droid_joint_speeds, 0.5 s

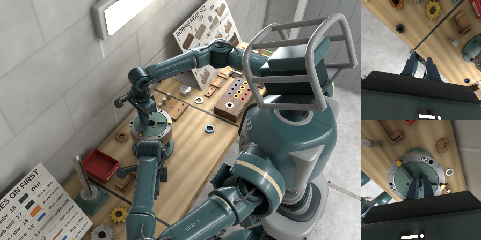R joints 89 3 -90 64 -91 90 167, 527 24 165, 1 0 -100, 96 -29 1, 13. L joints 118 73 -114 136 -83 86 92, 313 270 199, 0 0 -100, 52 -85 0, 30. Torso joints 387. Base. Camera -70 725 1219, 35 -55 -76, -85 -53 0

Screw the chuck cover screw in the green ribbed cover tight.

[0.00, 0.01, 0.00, 0.02, 0.00, -0.01, -1.09, 0.88, 0.00, 0.00, 0.00, 0.00, 0.00, 0.00, 0.00, 0.73, 0.000, 0.000, 0.000, 0.000]
